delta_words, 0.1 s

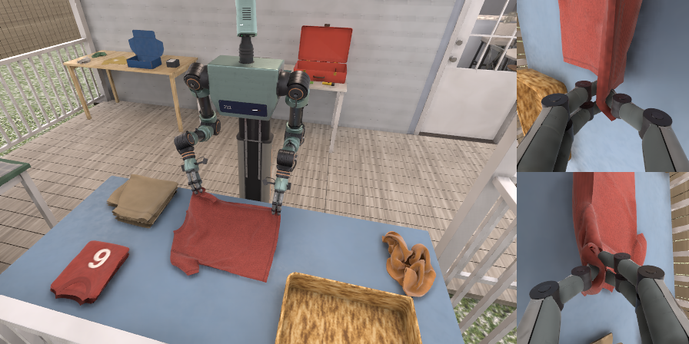R -264 816 965, 30 73 -62, -17 -60 -78, 0, tips 0 -10 144, 12 2 147, -12 4 147. L 87 846 863, -16 80 -58, 17 60 78, 0, tips 0 7 145, 12 -3 147, -12 0 146. Base. Camera 1761, 1 59 81, 100 -1 0

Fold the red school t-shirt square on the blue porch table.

R right 6 down 19 away 25 tipaway 2t500531480i500474484m500475484 L right 6 down 20 away 23 tipaway 2t500468479i500527483m500526483 B500500500
